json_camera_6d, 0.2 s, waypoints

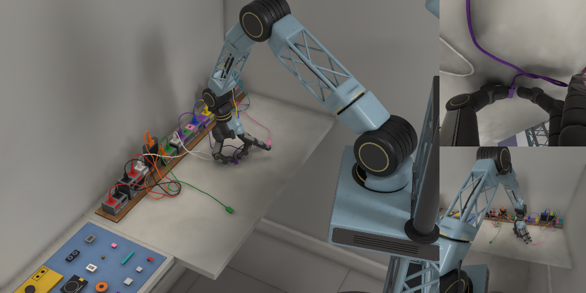R 59 49 2327, 24 84 49, 91 -37 18, 14, tips 0 -19 158, 30 118 163, 0 18 160, -30 125 157. Base. Camera 2290, -2 -79 -61
{"arm": {"position": [0.059, 0.049, 2.327], "rotation": [-0.333, -0.400, 0.854, 0.911, -0.370, 0.182], "gripper": 0.014, "thumb": [0.000, -0.019, 0.158], "index": [0.030, 0.118, 0.163], "middle": [0.000, 0.018, 0.160], "ring": [-0.030, 0.125, 0.157]}, "base": [0.000, 0.000, 0.000]}

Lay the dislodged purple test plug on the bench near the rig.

{"arm": {"position": [0.059, 0.049, 2.329], "rotation": [-0.334, -0.402, 0.853, 0.911, -0.370, 0.182], "gripper": 0.014, "thumb": [0.000, -0.021, 0.158], "index": [0.030, 0.122, 0.159], "middle": [0.000, 0.018, 0.160], "ring": [-0.030, 0.125, 0.157]}, "base": [0.000, 0.000, 0.000]}
